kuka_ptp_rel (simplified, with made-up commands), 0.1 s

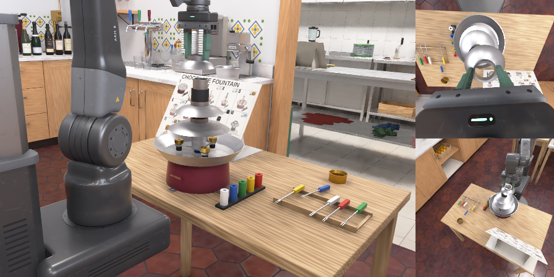R joints -19 9 81 0 90 12, 438 60 1140, 1 0 -100, -12 99 0, 53. Torso joints 399. Base. Camera -366 -697 1219, 72 63 -29, 67 -75 3

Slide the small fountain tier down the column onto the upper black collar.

PTP_REL {A1 1.48, A2 -0.48, A3 2.10, A4 0.35, A5 -1.76, A6 -0.97}
GRIP(43.1)
